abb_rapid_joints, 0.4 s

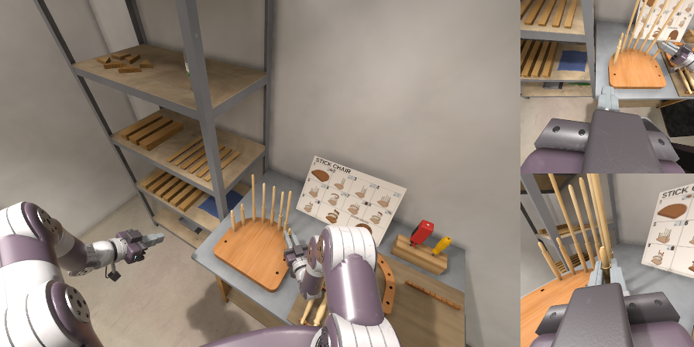R joints 17 79 63 43 -19 -95 -2, 514 -248 931, 100 4 1, 4 -100 0, 15. L joints 28 43 29 92 -93 -54 19, 510 224 1074, 50 -65 -57, -81 -59 -3, 0. Torso joints 894. Base. Camera 23 -17 1775, 71 -16 -69, -22 -98 0
T_ROB_R: MoveAbsJ [16.5,78.5,63.4,42.6,-18.9,-94.8,-1.5], vmax, fine, tool0;
T_ROB_R: g_MoveTo 14.9;
T_ROB_L: MoveAbsJ [28.1,42.8,28.5,91.5,-93.0,-54.1,18.8], vmax, fine, tool0;
T_ROB_L: g_MoveTo 0.0;
Set_torso [893.7];
Set_base [0.0,0.0,0.0];

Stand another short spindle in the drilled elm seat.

T_ROB_R: MoveAbsJ [16.6,78.1,63.6,43.0,-19.0,-94.4,-1.5], vmax, fine, tool0;
T_ROB_R: g_MoveTo 29.9;
T_ROB_L: g_MoveTo 0.4;
